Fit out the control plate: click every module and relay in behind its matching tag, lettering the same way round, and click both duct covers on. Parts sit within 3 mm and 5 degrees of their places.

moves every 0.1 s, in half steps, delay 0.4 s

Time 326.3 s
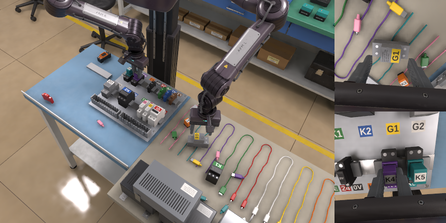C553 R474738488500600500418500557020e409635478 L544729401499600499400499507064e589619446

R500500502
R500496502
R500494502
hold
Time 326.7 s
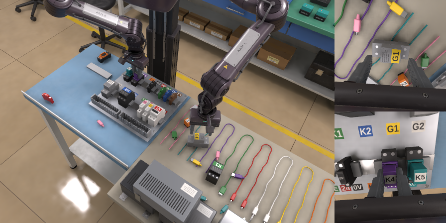C553 R474738488500600500418500557020e409635478 L544729401499600499400499507064e589619446

hold
R500494502500500500510 L499510506500502498500
L497522508
L497536506
L499546504
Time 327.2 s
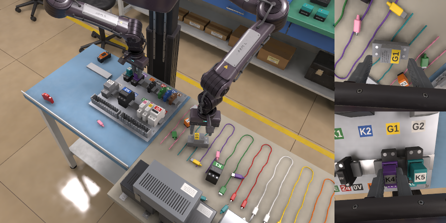C553 R474738488500600500418500557020e409635478 L544729401499600499400499507064e589619446

L499544504
L499534504
L500520502
L498508502498500500460
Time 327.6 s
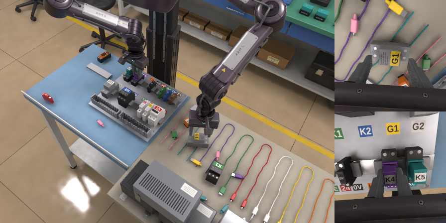C553 R474738488500600500418500557021e409635478 L544734402500600500400500508064e587621444

L499502504498500500460
L499500504500500500460
hold
L500498502500500500460
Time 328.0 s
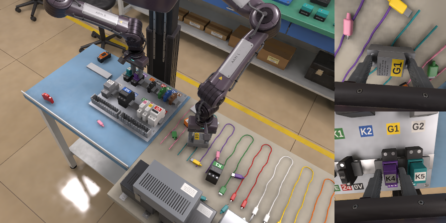C553 R474737488500600500418500557030e409634478 L544742402500600500400500508064e585624443

L500498502500500500460
R500498502 L500498500498500500490
R500486502 L498486502498500500490e497490495
R498472502500500500540 L498470502500500500490
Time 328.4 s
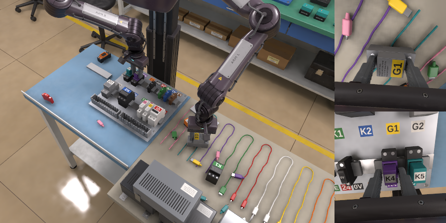C553 R474737488500600500418500557030e409634478 L544742402500600500400500508045e584624443

R494452501500504500540 L497448504
R486440500500510500540 L495430507500504500500
R461450492498534500540 L479416517500514500500
R432470483500558500540e426472532 L461414530500526500500
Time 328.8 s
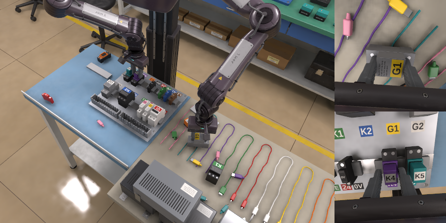C553 R474736488500600500418500557030e409634478 L544741402500600499400500508043e585623443

R416488478500568500500e420478544 L441428541500538498500
R415502476500570500500 L427448551500546498500
R415508476500570500500 L418464556500552500500
R417508476500570500500 L416476557500556500500
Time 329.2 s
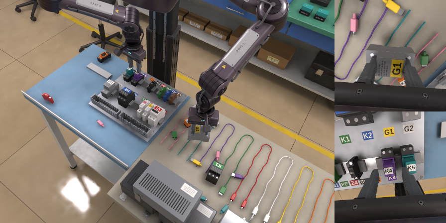C553 R470725486500600500426500567048e402628479 L542727403500600499401500513043e589618446

R419508477500572500500 L415486561500558500500e446494461
R417508476500572500500 L413492563502558500500e436494457
R416506478500570502500 L413496561500556500500e428496458
R416506478500570502500 L413500561500556500500
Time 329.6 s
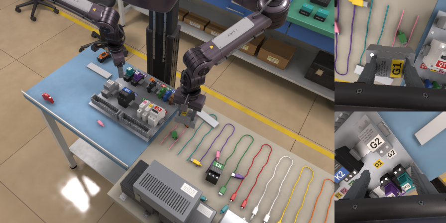C553 R451724481500600500471500596074e385625490 L527715413500600499411501545043e587615444

R417508476498570500500 L413502561500558500500
R417508476498570500500 L411504560500558500500
R419506477500568500500e482494536 L413504561500556500500
R419506477500570500500e488492526 L415502559500556500500
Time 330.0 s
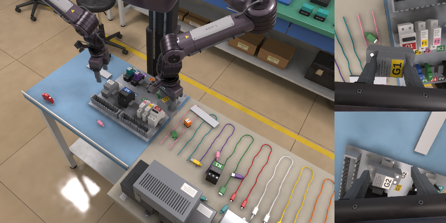C553 R433726475500600500526500597074e373624504 L508713426500600499439501580043e574613435

R419506477500570500500e490502527 L415502559500558500500
R419506477500570500500e493504521 L415504559500558500500
R419506477500570502500 L415504561500556500500
R421506475500570502500 L417502559500556500500
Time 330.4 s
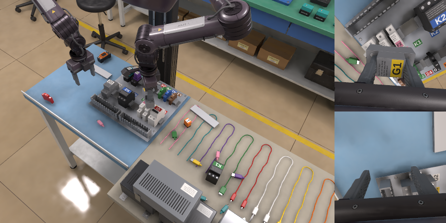C553 R414728469500600500573500569074e367624515 L488714439500600499480501598043e554615428

R421506477500570500500 L427502551500550500500
R423506475500568500500 L441502541502540500500
R433506479500560500500 L459500530502530502500
R446502483500550502500 L474498520500520502500
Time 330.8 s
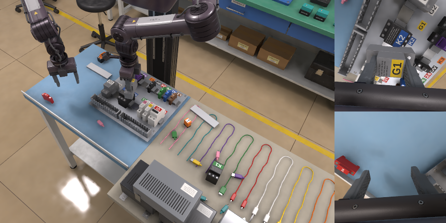C553 R395730463500600500598500520074e365624521 L468716452501600499525501597043e530616427

R461500488500536502500 L490498511
R477500492498522502500
R490500496498510502500
R498498500500504500500
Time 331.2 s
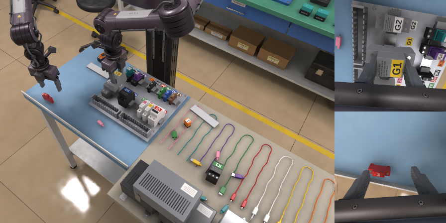C553 R378732458501600500595500469074e365626522 L454716462500600500554500584043e514617431

hold
hold
hold
hold
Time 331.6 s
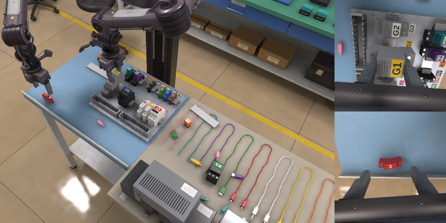C553 R371732456500600500587500451074e365627521 L452716463500600499557501582043e511617432

R506498501 L506498501
L506498499
hold
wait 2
L504510501500502500500
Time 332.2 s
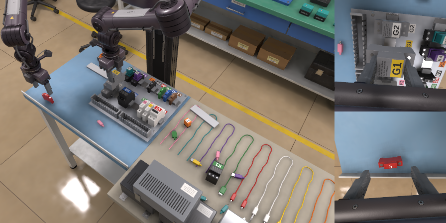C553 R371732456500600500587500451074e365627521 L453716463500600499557500582043e512617432

L504524499502502500500
L504542499
L504554501
L504556501
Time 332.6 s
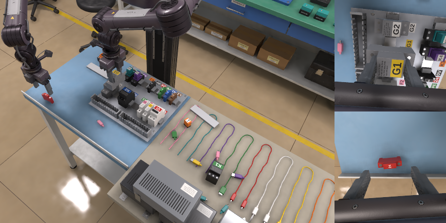C553 R371732456500600500587500451074e365627521 L453717463500600499557501582043e512617432

L502550500
L502538502
L504528503
L502522500
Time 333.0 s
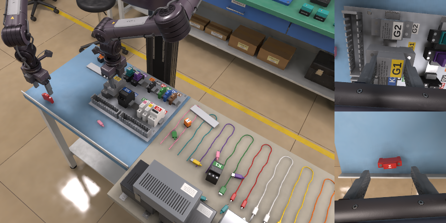C553 R371732456500600500587500451074e365627521 L453727462500600500558499581043e511622433

L502518500
L502518500
L504520501
L504518501
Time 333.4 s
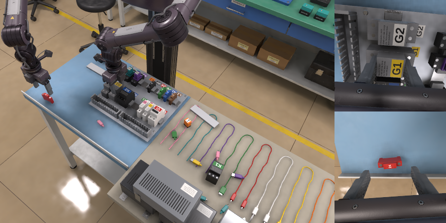C553 R371732456500600500587500451074e365627521 L453736462500600500558500582043e510627434

L504524501
L504528501
L504532501
R500500498
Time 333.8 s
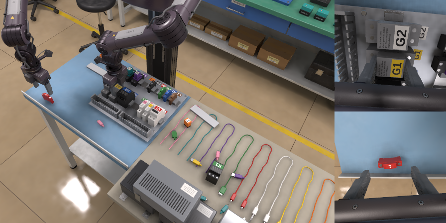C553 R372732456500600500587500451074e365627521 L453739462500600500558500581043e509629435

L504530501
L504520501e495506503
L504508501e496498501
L504502501
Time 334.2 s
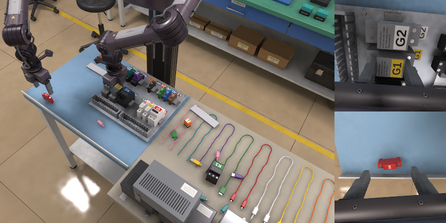C553 R372732456500600500587500451074e366627520 L453739462500600500558500581043e509630435

L504496501
hold
L504494501
hold
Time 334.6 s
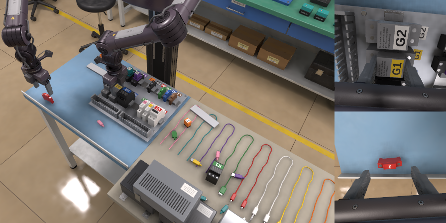C553 R371733456500600500587500451074e366628520 L453739462500600500558500581043e509629435

hold
R502510502 L504496501500500500514
R502524502500498500500e507504485
R504542503
R504550501
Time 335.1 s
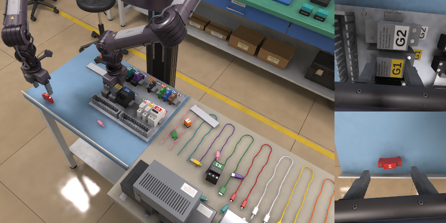C553 R371732456500600500587500451074e365627521 L453739462500600500558500581043e509629435

R504548503
R502536500
R500522502
R502512502500500502460
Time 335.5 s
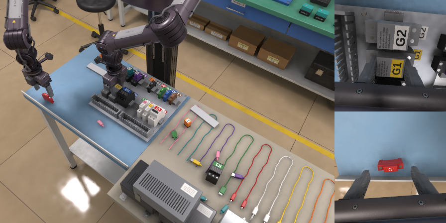C553 R371738456500600500587500451074e366629519 L453739462500600500558500581050e509629435

R504504501500500502460
R504500501500500500460
hold
hold
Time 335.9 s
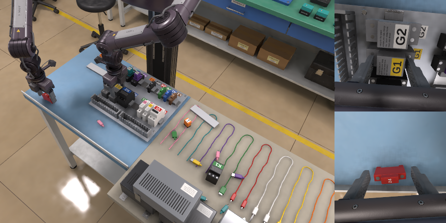C553 R371747456500600500587500451074e368633517 L453738462500600500558500581057e509628434

R502496502500500500460
R502496502500500500490
R502498502500500500490
R504496503500500500490 L502496502
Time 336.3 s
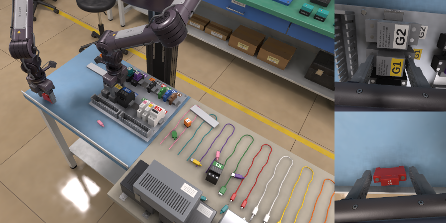C553 R371747456500600500587500451061e369634516 L453738462500600500558500581057e509628434

R504486501 L502484500
R502470500 L504470501500500500506
R504448501 L509450497
R510430502500498500500 L516436488498498500500
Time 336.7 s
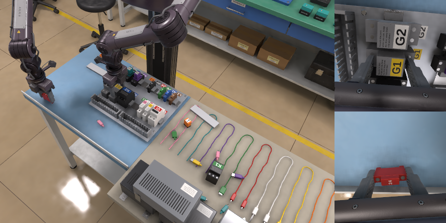C553 R371747456500600500587500451053e369634516 L453738462500600500558500581057e509628434

R528418505500488500500 L542444466498496500500
R548416506500476500500e490462509 L568464444500494500500
R572428506500466500500e497468495 L580482430502492500500
R592446507502458500500e502482486 L583494426500492500500
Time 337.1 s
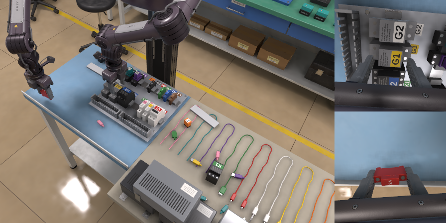C553 R372739456500600500587500452053e367631518 L454730461500600500558500582063e511625433

R600464508502452500500e508492473 L583498428500492500500
R602478509500450500500e511496467 L580498430500492500500
R604488511500448500500e517496456 L580498430500492500500
R606494511500448500500 L580496430500492500500
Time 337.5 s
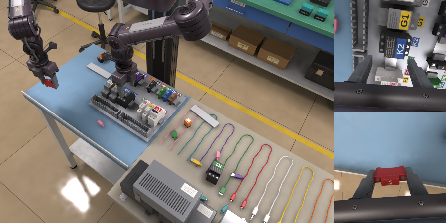C553 R384723457500600500596500471053e364623522 L468723448500600500554500584063e526617428

R608498509500450500500 L583496428500492500500
R608502507500450500500 L583498428500494500500
R608504509500448500500 L581498428498494500500
R606504509500448498500e550496429 L581498428498492500500e560510520
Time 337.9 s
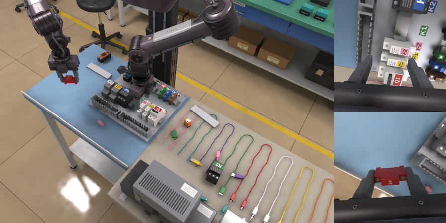C553 R407718459500600500599500510053e367621515 L486723432500600500548500588063e546613427

R604504511500448498500e561486425 L580498430500492500500
R604504511500448500500e566492428 L580498430500492498500
R604504511500450500500 L578496430498492500500
R600504510500452500500 L578496432498492500500
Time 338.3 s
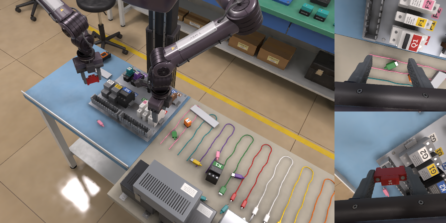C553 R431719460500600500588500548053e374624503 L504722416500600500544501590063e563611430

R590502509500456500500 L578496430500492500500
R574502508500462500500 L578496430500492498500
R552502506498474498500 L578496432498492498500
R532502505498484498500 L574496433498492500500
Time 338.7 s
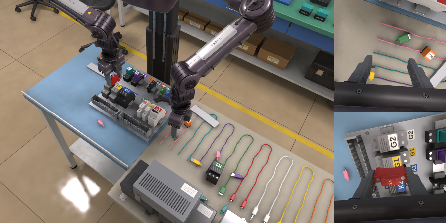C553 R454720462500600500562500578053e389622487 L522722400500600500538500593063e573612435

R515500505 L567500440500494500500
R503498505500498500500 L555504450500494500500
L535512469
L518518487
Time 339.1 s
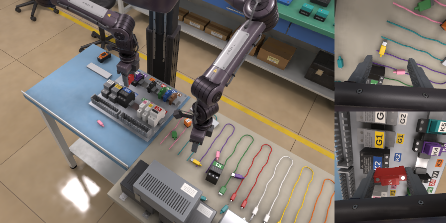C553 R469721463500600500540500591053e402624478 L540722383500600500532500595063e576612436

L507512497
hold
hold
hold
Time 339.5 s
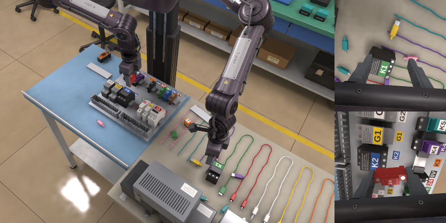C553 R470721463500600500538500592053e404624478 L551724373499600500529500596063e573615435

hold
hold
R498500502 L497496506
R495500503 L495496507
hold
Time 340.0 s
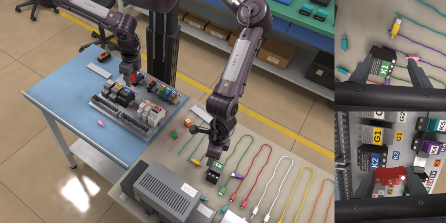C553 R470721463500600500538500592053e404624478 L551725373500600500529500596063e572616434

hold
hold
B499502499
B495509493
B488521483
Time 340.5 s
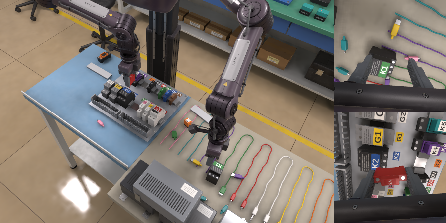C553 R470721463500600500538500592053e403625478 L551725373500600500529500596063e573615434

B482533473
B477542467
B475547464
B474548462
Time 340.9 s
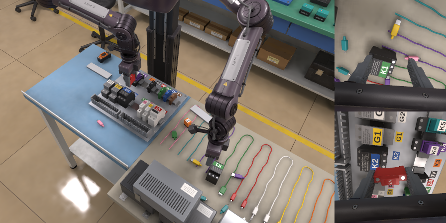C553 R470721464500600500539500592053e404625479 L551725373500600500529500596063e573615434

B476545464
L492498501 B479540468
B484531475
B490519484
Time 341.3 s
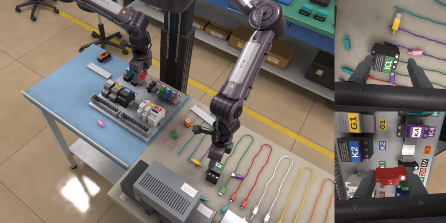C553 R483721468500600500548500588053e419625489 L555725370500600500539500592063e583615429

B496507494
hold
hold
hold
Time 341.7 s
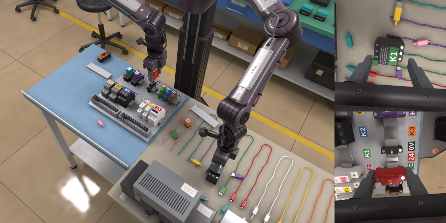C553 R497721471499600500556500583053e434625499 L558725366499600500548500588063e591616422

hold
hold
hold
hold
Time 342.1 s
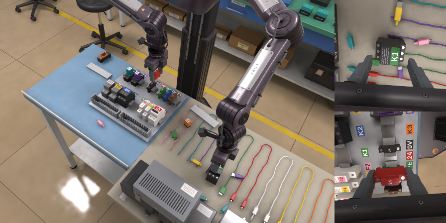C553 R497721471500600500557500582053e435624500 L557725366500600500549500587063e592615421

hold
R500512502 L497496504
R502526498
R502542500
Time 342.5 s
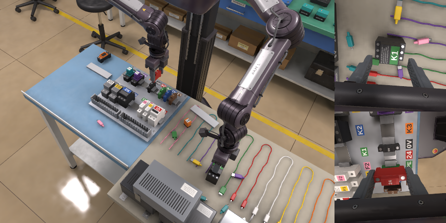C553 R498721471500600500557500582053e436625499 L558725366499600500548500588063e592615421

R502552502
R500556502
R500552502
R499540504
